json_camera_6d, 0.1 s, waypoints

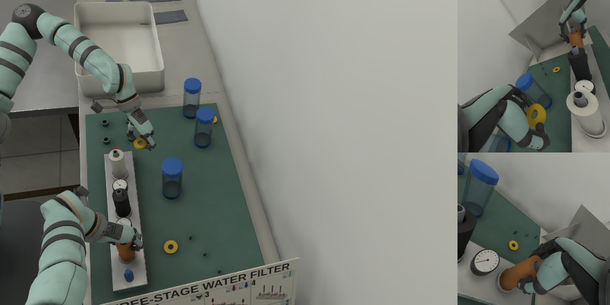R -253 222 852, -14 56 82, 99 12 8, 35, tips 13 14 105, 18 61 106, 3 62 106. L -252 -21 1003, -22 65 72, -84 -50 20, 21, tips 14 -16 91, 14 -61 92, 5 -37 53. Base. Camera 985, 14 -57 -81
{"right": {"position": [-0.253, 0.222, 0.852], "rotation": [0.053, -0.818, 0.573, 0.989, 0.122, 0.082], "gripper": 0.035, "thumb": [0.013, 0.014, 0.105], "index": [0.018, 0.061, 0.106], "middle": [0.003, 0.062, 0.106]}, "left": {"position": [-0.252, -0.021, 1.003], "rotation": [-0.490, 0.568, -0.661, -0.844, -0.499, 0.197], "gripper": 0.021, "thumb": [0.014, -0.016, 0.091], "index": [0.014, -0.061, 0.092], "middle": [0.005, -0.037, 0.053]}, "base": [0.000, 0.000, 0.000]}

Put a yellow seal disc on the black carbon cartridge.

{"right": {"position": [-0.252, 0.219, 0.847], "rotation": [0.046, -0.819, 0.571, 0.990, 0.115, 0.085], "gripper": 0.047, "thumb": [0.013, 0.008, 0.105], "index": [0.018, 0.070, 0.106], "middle": [0.003, 0.070, 0.106]}, "left": {"position": [-0.257, 0.030, 0.916], "rotation": [-0.469, 0.577, -0.668, -0.857, -0.480, 0.187], "gripper": 0.007, "thumb": [0.014, -0.021, 0.089], "index": [0.015, -0.053, 0.089], "middle": [0.005, -0.038, 0.053]}, "base": [0.000, 0.000, 0.000]}
